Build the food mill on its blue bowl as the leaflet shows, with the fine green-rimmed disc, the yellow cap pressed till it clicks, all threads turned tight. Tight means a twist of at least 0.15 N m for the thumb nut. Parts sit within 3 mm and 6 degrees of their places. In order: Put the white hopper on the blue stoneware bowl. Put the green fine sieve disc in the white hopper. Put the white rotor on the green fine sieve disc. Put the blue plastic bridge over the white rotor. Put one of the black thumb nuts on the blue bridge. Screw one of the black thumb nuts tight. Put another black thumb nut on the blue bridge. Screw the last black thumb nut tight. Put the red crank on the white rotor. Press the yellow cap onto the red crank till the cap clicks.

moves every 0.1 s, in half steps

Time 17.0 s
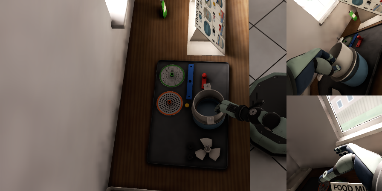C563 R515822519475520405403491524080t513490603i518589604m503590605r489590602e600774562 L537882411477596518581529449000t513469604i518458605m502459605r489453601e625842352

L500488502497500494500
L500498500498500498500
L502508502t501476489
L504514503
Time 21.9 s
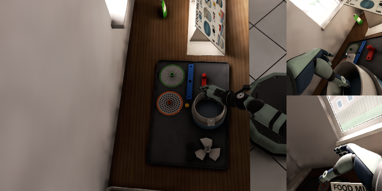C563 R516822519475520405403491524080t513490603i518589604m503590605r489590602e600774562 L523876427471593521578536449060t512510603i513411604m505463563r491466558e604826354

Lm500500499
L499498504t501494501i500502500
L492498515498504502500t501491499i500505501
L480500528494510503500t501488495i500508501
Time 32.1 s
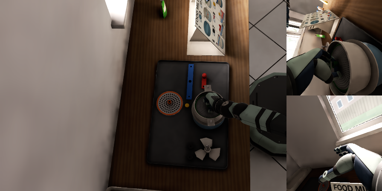C563 R516822519475520405403491524080t513490603i518589604m503590605r489590602e600774562 L521890419459591496514502401006t512475590i515450591m505462553r492464547e593813360

L502536502502500500500
L502532502
L502526500
L502518500
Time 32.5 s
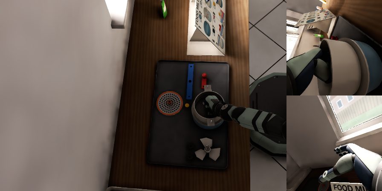C563 R516822519475520405403491524080t513490603i518589604m503590605r489590602e600774562 L521897419459591497514503401006t512475590i515450591m505462553r492464547e590815361

L504514503t502490496
L504510503
L502508500
L502504500
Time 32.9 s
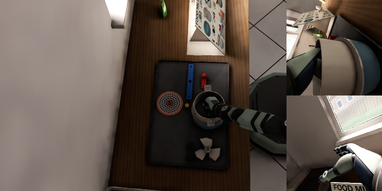C563 R516822519475520405403491524080t513490603i518589604m503590605r489590602e600774562 L521900419459591497514503401006t512475591i515450591m505462553r492464547e589816362

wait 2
Lt501495498i501506498
Lt501500500i500501500
Lt500501500i500499500
L502498500t500501500
L502482500502494500500t500501500i500499500
L502462500506488501500t500502500i500499500
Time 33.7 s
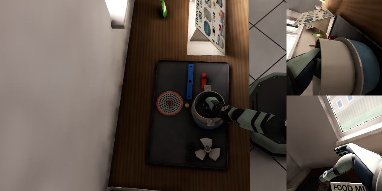C563 R515822519475520405403491524080t513490603i518589604m503590605r489590602e600774562 L521899419460591497515503401008t512476591i515448592m505462553r492464547e589816361

L503438496512478500500t499506500i499495499
L501424490518468498500t500504500i499494500m500501504r500501504
L499420480524456499500t501501500m500502506r500501505
L498426467531446498500m500501506r500501506
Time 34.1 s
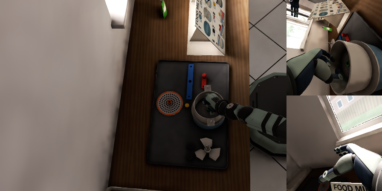C563 R516822519475520405403491524080t513490603i518589604m503590605r489590602e600774562 L521885417461592499537515408015t512481591i514443591m505463556r492465549e601820356

L498438459533440496500m500500505r500501505
L498454455533440496500t501499500m500499504r500501504
L496468453531440494500e544562492
L497478449531440494500m500500502e535546499
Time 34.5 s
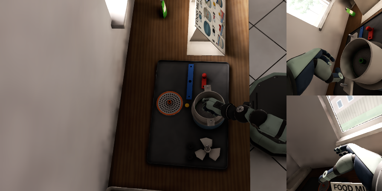C563 R516822519475520405403491524080t513490603i518589604m503590605r489590602e600774562 L520875407463593505573533440014t514479591i514442592m505463561r492466555e613836352

L497484447531440492500
L497490445531440492500
L497494447529440492500
L497498445530440490500
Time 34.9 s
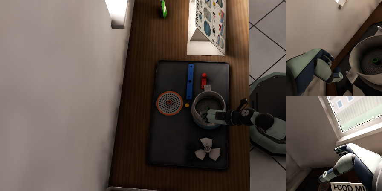C563 R516822519475520405403491524080t513490603i518589604m503590605r489590602e600774562 L519873397465593510591537479013t514479591i514442592m505464562r492466555e618842352

L497504445530440490500
L497508447530440490500
L497514449528438488500
L497522451528438486500
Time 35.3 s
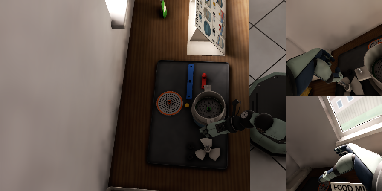C563 R516822519475520405403491524080t513490603i518589604m503590605r489590602e600774562 L518875384467593516590526535013t514479591i514442592m505464562r492466555e617839352

L498534455528440486500
L499544462526444487500
L500554472522452489500
L500560484517462490500
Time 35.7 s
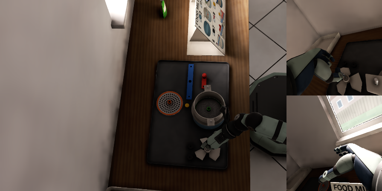C563 R516822519475520405403491524080t513490603i518589604m503590605r489590602e600774562 L518885376469593521570507571013t514479591i514442592m505464562r492466555e609828353

L501552492511474491500
L502536498507486495500
L504518503504494499500
hold
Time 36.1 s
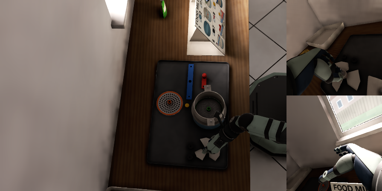C563 R515822519475520405403491524080t513490603i518589604m503590605r489590602e600774562 L518893375470593523560500580013t514479591i514442592m505464562r492466555e603823355

hold
hold
L502504502
L502512502
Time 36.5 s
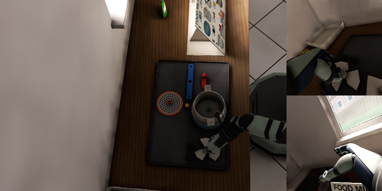C563 R516822519475520405403491524080t513490603i518589604m503590605r489590602e600774562 L518894375470593523560500580013t514479591i514442592m505464562r492466555e602823355

L502520500
L504524501
L504528503
L504524503
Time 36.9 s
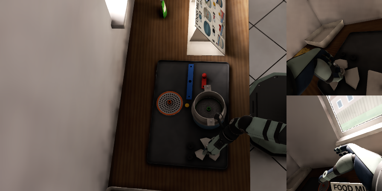C563 R516822519475520405403491524080t513490603i518589604m503590605r489590602e600774562 L518899375470593523560500580013t514479591i514442592m505464562r492466555e601823355

L504518503
L502512500
L502506500
hold
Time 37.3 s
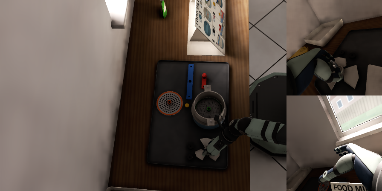C563 R516822519475520405403491524080t513490603i518589604m503590605r489590602e600774562 L518903375470593523560500580013t514479591i514442592m505464562r492466555e600823356

hold
hold
Lt501497500i501504500
Lt501495500i501505500
Li501505500
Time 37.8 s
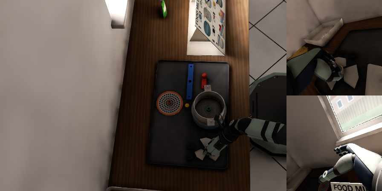C563 R516822519475520405403491524080t513490603i518589604m503590605r489590602e600774562 L518903375470593523560500580009t515476591i515446592m505464562r492466555e600823356

Li500505500
Li500505500
Lt500499499i500505500
Lt500498500i501505500
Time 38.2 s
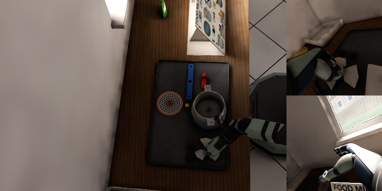C563 R516822519475520405403491524080t513490603i518589604m503590605r489590602e600774562 L518903375470593523560500580004t515474591i515451592m505464562r492466555e600823356

Lt500497500i501505500
Lt500500499i500502499
Lt500497497i500504497m500500499r500500499
Lt500494496i501506495m500500497r500500497
Lt501492496i502507495
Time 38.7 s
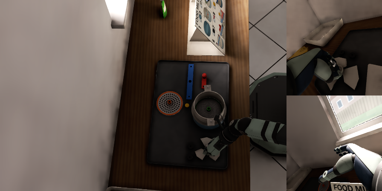C563 R516822519475520405403491524080t513490603i518589604m503590605r489590602e600774562 L518903375470593523560500580002t515473590i515453591m505464561r492466554e600823356

L502488502t501492497i502508496m500500497
L502472500m500500497r500500498
L502454500r500500498
L504436501500498500500i500508496m500500497r500500498
